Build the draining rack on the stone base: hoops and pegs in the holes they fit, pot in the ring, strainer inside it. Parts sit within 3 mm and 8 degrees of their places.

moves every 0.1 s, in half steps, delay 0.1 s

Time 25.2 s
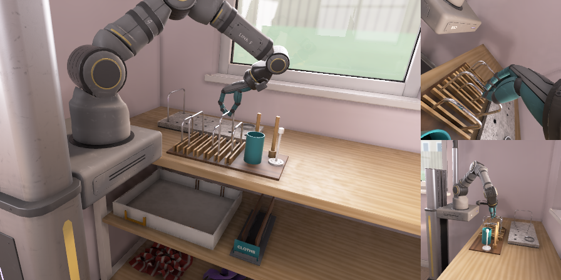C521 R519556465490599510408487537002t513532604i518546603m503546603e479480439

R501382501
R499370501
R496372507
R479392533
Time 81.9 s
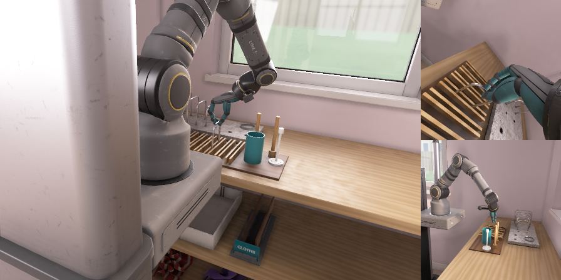C521 R511566468490599510408487537003t513531605i518546604m504546601e501474411

R503398500
R500384500
R500382503
R500386517
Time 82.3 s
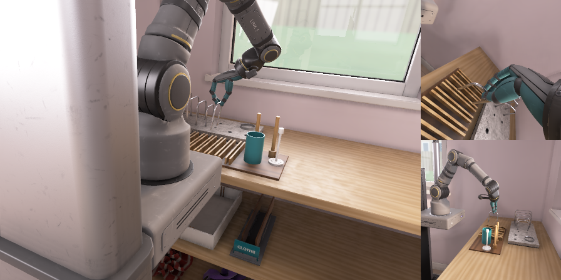C521 R512546468491599510408488537003t513531605i518546604m504546601e497468404

R501398540
R500430572501500501500
R499466599501502501500
R499490616e518552576
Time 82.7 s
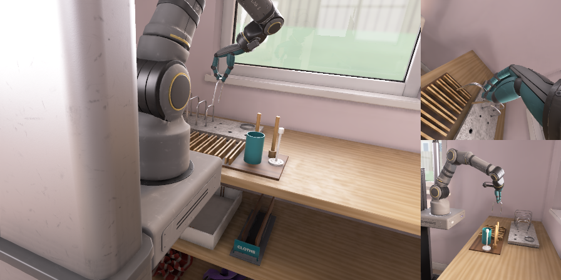C521 R511533479490599510408487537003t513531605i518546604m504546601e497469407

R498500617e518564582
R498502606503500500500
R499504591
R501502568
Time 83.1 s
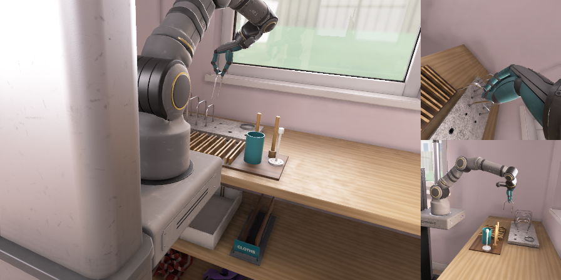C521 R511532498490599510408487537003t513531605i518546604m504546601e501481420

R501502548503502500500
hold
R502500510
hold
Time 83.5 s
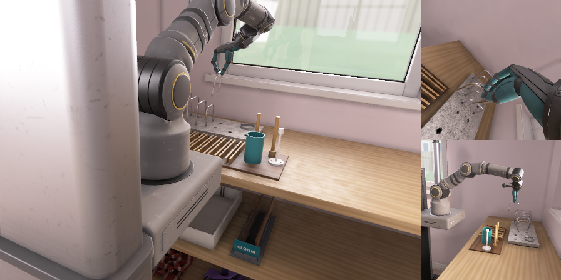C521 R511533504490599511408487538003t513531605i518546604m504546601e502487424

hold
hold
B504501500
B516504500
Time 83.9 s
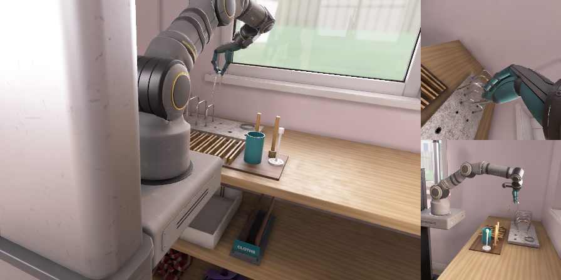C521 R511533504490599511408487538003t513531605i518546604m504546601e503487425

B531508500
B539511500
B538510500
B528507500
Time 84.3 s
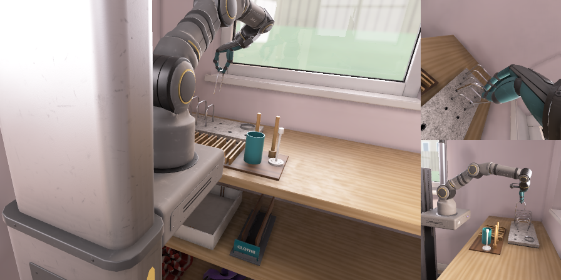C521 R513533520490599511408487538003t513531605i518546604m504546601e504487440

hold
hold
hold
hold
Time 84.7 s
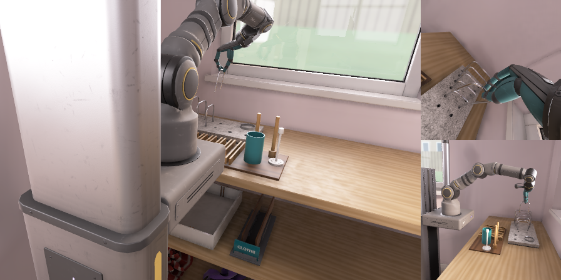C521 R514532522490599511408487538003t513531605i518546604m504546601e505486443

hold
hold
hold
R501514501501502496500
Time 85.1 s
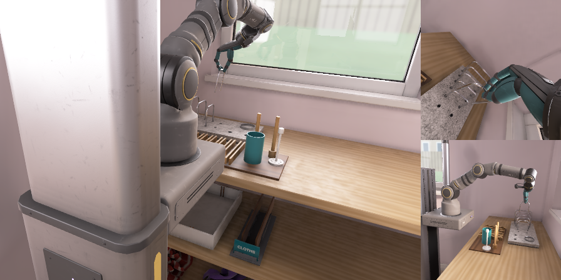C521 R514533523490599511408487538003t513531605i518546604m504546601e505487443

R501532504500504492500
R502560507501506484500
R502582510500508480500
R500602508501506482500
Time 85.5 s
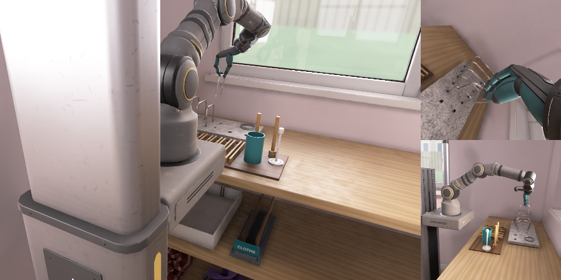C521 R514542524498599512409494541003t513531605i518546604m504546601e503486443

R501610504
R501602501
R503588500501502499500
R501566499
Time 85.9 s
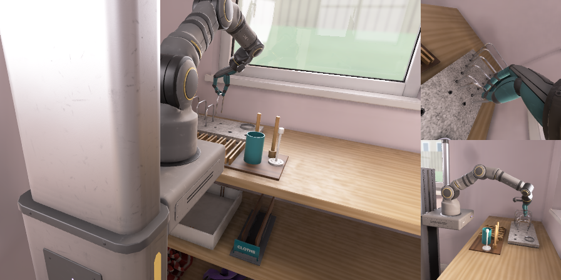C521 R514560525503599512409498542003t513531605i518546604m504546601e503489446

R499546499
R499522499
hold
hold
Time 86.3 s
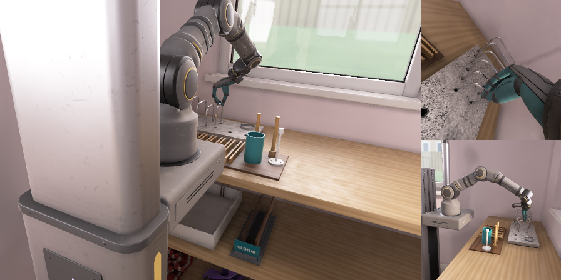C521 R514566525504599512410498543003t513531605i518546604m504546601e504491446

hold
R501502499500496500500
R503508497500494500500
R503510497
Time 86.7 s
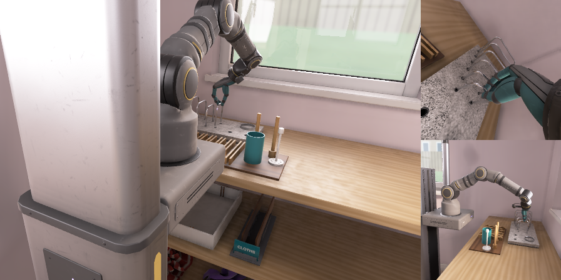C521 R514567524503599512409498541003t513531605i518546604m504546601e504492447

R501510499
hold
R500504500
hold
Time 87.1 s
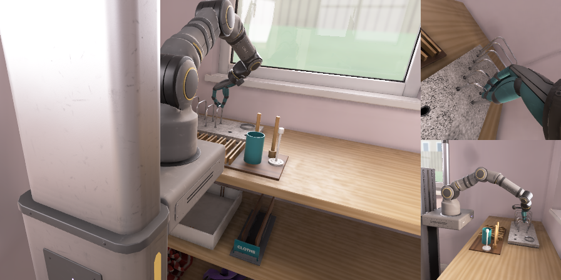C521 R514568524503599512408498540003t513531605i518546604m504546601e504492447

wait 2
R501500499500498503500
R501502499503498506500
R501506499503498508500
R499506499503498508500
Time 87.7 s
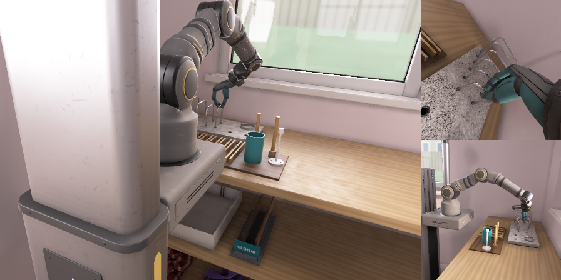C521 R514569524501599513408496539003t513531605i518546604m504546601e505493447

R497506500504496510500
R499506499504496510500
R501508499504496510500
R500510500503496508500
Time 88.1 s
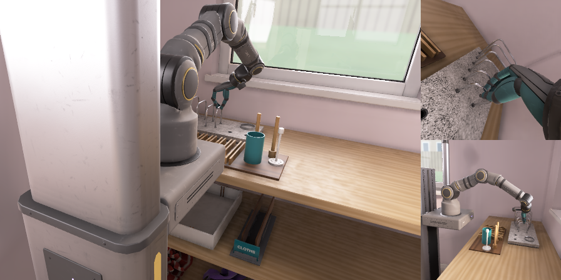C521 R514570524495599515408490537003t513531605i518546604m504546601e507495447

R500510500501496504500
R500512500500494503500
hold
hold
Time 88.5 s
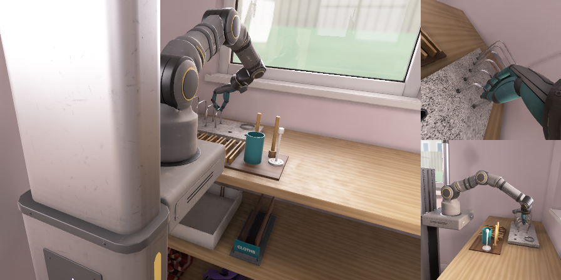C521 R514572525492598516407487534003t513531605i518546604m504546601e509498448

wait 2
R501500499t500499499i500502500m500502500
Rt501499499
hold
Rt501497500i499502500m500502500
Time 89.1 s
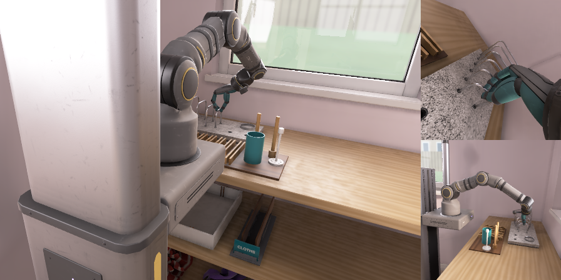C521 R514573524492598516407487534005t513530604i518548604m504547601e509498448

Rt499495500i500502500m500502500
Rt499496501m500503501
Ri500503501m500503502
Rt499500500m500501501
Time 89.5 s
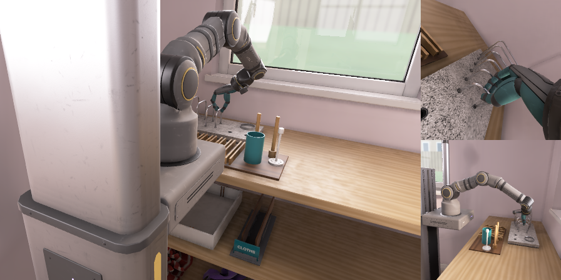C521 R514573524492598516407487534013t513525605i518550604m504551602e509498448

Rt499501500i500501501m500500501
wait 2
R500482500i500501501m500500501
R500462500
R500430500e484470490
R501408499500502500500m500501501
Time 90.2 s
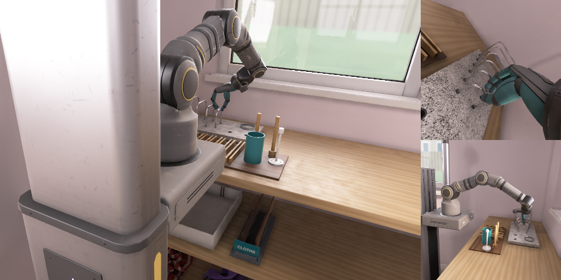C521 R514569524492598516407487534013t512526605i518552606m504551604e508496447

R511400494499510501500
R524410487496518501500
R539440479494530503500m500501501
R549470475493538504500
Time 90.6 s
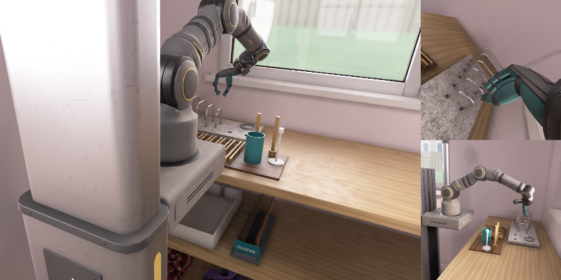C521 R516553523492599515410487541013t512526605i518552606m504551605e506488443

R555490472493542504500
R556496471493544504500
R556498471492544503500
R556498471492544503500
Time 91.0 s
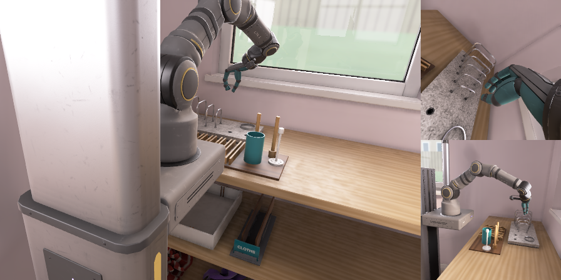C521 R525550518493599513423487563013t512526605i518552606m504552605e507482438

R557498472493544502500
R557498472493544502500
R556498471493544502500
R556498471493544502500
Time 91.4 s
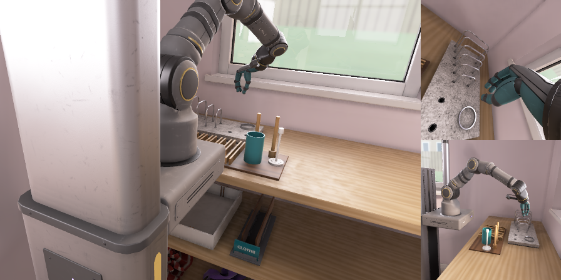C521 R535550513495599510443489582013t512526605i518552606m504552605e507478434

R556498471494544500500
R556498471494544500500
R557498472494544500500
R557498472494544500500
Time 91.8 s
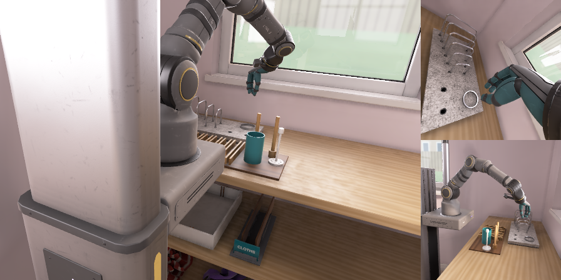C521 R545550508497600507468492594013t512526605i518552606m504552605e506475431

R557496472494544500500
R555498472494544500500
R555498472494546500500e489492497
R555498472494546500500e487494499
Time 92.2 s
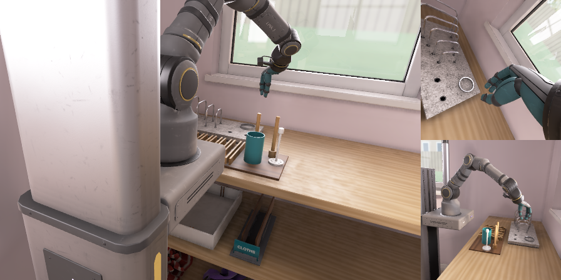C521 R555550503498600505494495600013t512526605i518552606m504552605e505474429

R556498471494544497500e489496500
R555498472494544497500
R552498475494540497500
R545498479497534497500
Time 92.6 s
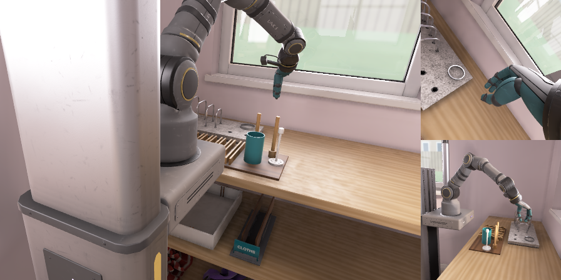C521 R565549498499600502522499598013t512526605i518552606m504552605e503473429

R535498484499526499500
R522500488499518499500
R511500494
hold
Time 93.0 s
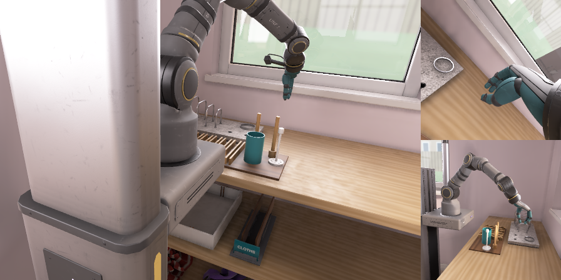C521 R571549495500600500536500593013t512526605i518552606m504552605e503474430

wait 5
R500500500
hold
hold
B496502500
B486506500
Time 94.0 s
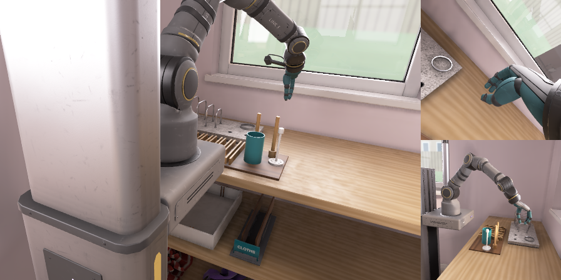C521 R571549495500600500537500593013t512526605i518552606m504552605e502474429

B472512500
B460517500
R494494494 B452521500
B449522501
